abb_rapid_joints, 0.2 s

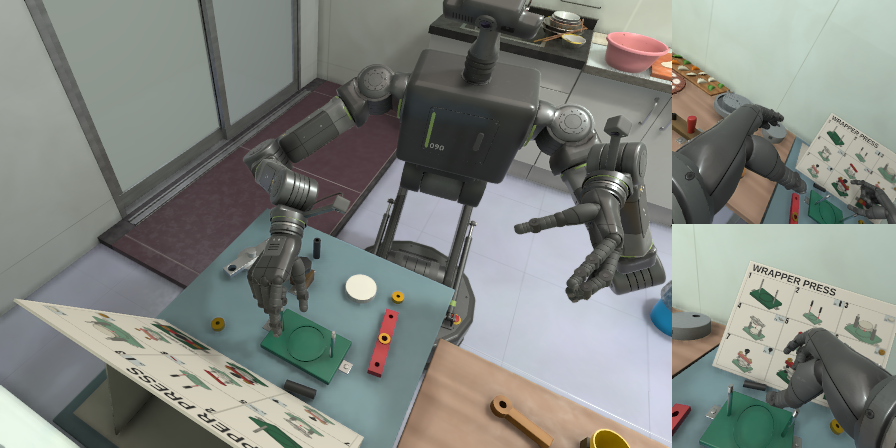R joints 62 41 -38 102 34 -60 56, 665 -191 921, 42 37 -83, 91 -16 39, 46, tips 15 5 125, 15 89 126, 6 44 74, -10 40 66, -21 39 59. L joints 63 35 -16 131 37 -89 102, 534 158 1095, 55 -73 -40, -82 -57 -9, 96, tips 15 12 123, 21 -106 124, 4 -106 125, -13 -107 122, -28 -104 102. Torso joints 177. Camera 998 -26 1515, -68 -20 -71, -34 94 6
T_ROB_R: MoveAbsJ [62.4,40.8,-38.3,101.7,34.4,-59.7,56.4], vmax, fine, tool0;
T_ROB_R: g_MoveTo 46.2;
T_ROB_R: Set_thumb [15.3,5.0,124.6];
T_ROB_R: Set_index [15.3,88.6,125.8];
T_ROB_R: Set_middle [6.4,43.8,74.1];
T_ROB_R: Set_ring [-9.6,40.0,65.6];
T_ROB_R: Set_little [-21.3,38.7,59.2];
T_ROB_L: MoveAbsJ [62.6,35.3,-16.0,131.4,36.5,-89.4,101.6], vmax, fine, tool0;
T_ROB_L: g_MoveTo 96.0;
T_ROB_L: Set_thumb [15.0,11.9,123.1];
T_ROB_L: Set_index [21.1,-105.6,124.2];
T_ROB_L: Set_middle [4.0,-106.2,125.3];
T_ROB_L: Set_ring [-12.6,-106.9,121.5];
T_ROB_L: Set_little [-28.2,-104.3,102.2];
Set_torso [177.1];

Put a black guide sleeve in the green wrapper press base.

T_ROB_R: MoveAbsJ [64.6,41.9,-41.3,97.9,42.0,-53.6,43.5], vmax, fine, tool0;
T_ROB_R: Set_thumb [15.2,5.1,124.6];
T_ROB_R: Set_index [15.2,88.6,125.8];
T_ROB_R: Set_middle [6.3,43.9,73.8];
T_ROB_R: Set_little [-21.2,38.8,58.6];
